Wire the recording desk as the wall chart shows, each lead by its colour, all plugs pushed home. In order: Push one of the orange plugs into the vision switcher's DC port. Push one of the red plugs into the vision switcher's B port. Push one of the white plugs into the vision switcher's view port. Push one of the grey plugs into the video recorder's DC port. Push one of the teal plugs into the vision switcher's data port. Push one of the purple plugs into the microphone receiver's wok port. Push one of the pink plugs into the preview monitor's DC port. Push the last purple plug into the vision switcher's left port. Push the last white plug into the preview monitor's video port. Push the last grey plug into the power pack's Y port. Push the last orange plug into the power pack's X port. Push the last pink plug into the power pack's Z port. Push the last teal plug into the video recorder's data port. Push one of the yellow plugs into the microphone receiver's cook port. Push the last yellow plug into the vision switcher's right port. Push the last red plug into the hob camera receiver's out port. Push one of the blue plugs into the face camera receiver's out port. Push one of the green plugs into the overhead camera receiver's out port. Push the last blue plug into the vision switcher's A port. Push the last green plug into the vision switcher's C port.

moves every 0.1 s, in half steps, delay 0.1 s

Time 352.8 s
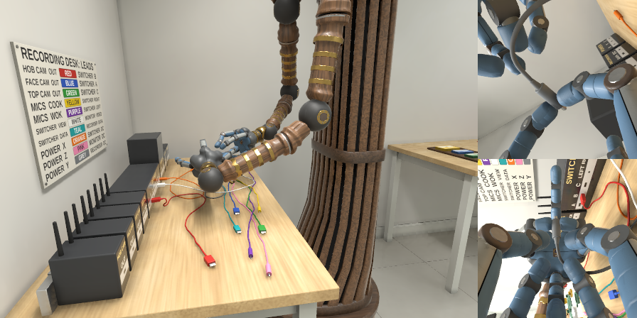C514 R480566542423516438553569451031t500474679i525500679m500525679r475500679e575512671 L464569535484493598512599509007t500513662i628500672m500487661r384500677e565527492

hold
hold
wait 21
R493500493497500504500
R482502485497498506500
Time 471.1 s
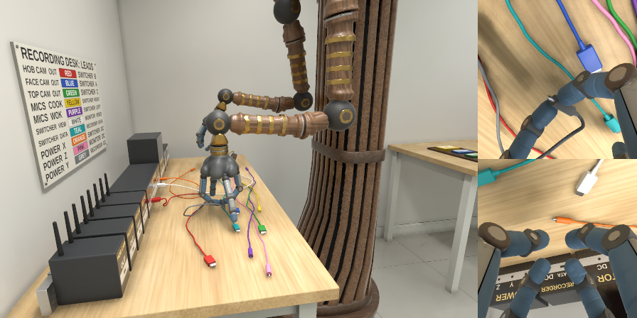C514 R453578621458590494430463439034t500473679i526500679m500526679r474500679e586523637 L482599478500600500594500535008t500514662i616500677m500486663r375500672e585528494

Lr507500504
Lr508500504
L504498499502498500500m500507496r505500502
L506498499505492497500t500495496m500509494
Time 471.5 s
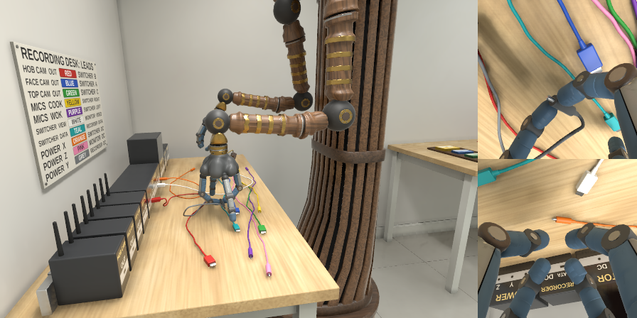C514 R453578621458590494430463439034t500473679i526500679m500526679r474500679e586523637 L482599478500600500594500535008t500514662i616500677m500486664r383500676e585528494

L508496499509484493500t500494496
L510492499515478492500m500509494
L514490500520472491500
L514490504520470489500
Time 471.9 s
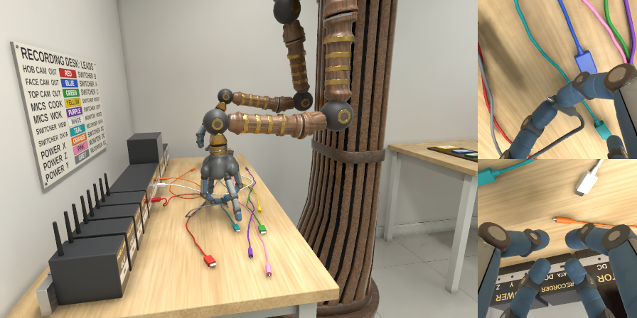C514 R453578621458590494430463439034t500473679i526500679m500526679r474500679e586523637 L485598478505599511586490550007t500513661i616500677m500486664r384500677e583528494

L511488508522472489500
L508488511522472489500
L506488517522472489500
L503486521524474489500
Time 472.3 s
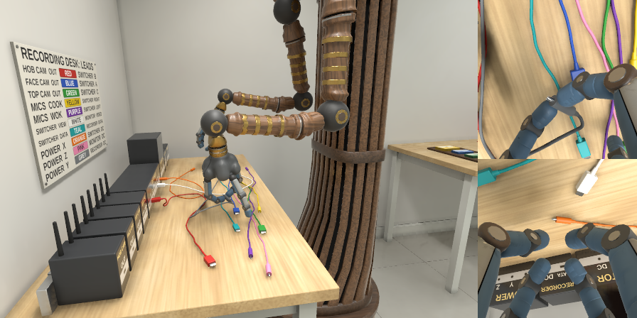C514 R453578621458590494430463439034t500473679i526500679m500526679r474500679e586523637 L486596481508596526574477563007t500513661i616500677m500486664r384500677e580528494

L500484524526474490500
L498484530526474488500
L497486534526476488500
L492484537528478488500
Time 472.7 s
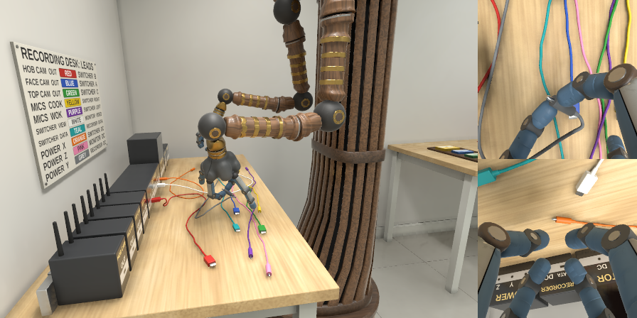C514 R453578621458590494430463439034t500473679i526500679m500526679r474500679e586523637 L486592488509589545558458570007t500513661i616500677m500486664r384500677e577528493

L490484541530478488500
L487482545530478488500
L487482547528480488500
L487480547528482488500
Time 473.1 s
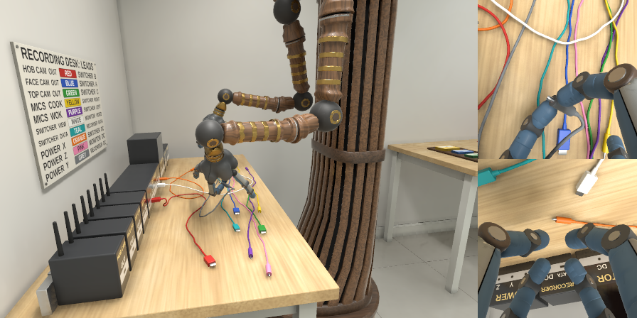C514 R453578621458590494430463439034t500473679i526500679m500526679r474500679e586523637 L483588498508576564541439567007t500513661i616500677m500486664r384500677e574528493

L487480549530482486500
L484478550532482487500
L482478550532482487500
L483476548531484484500
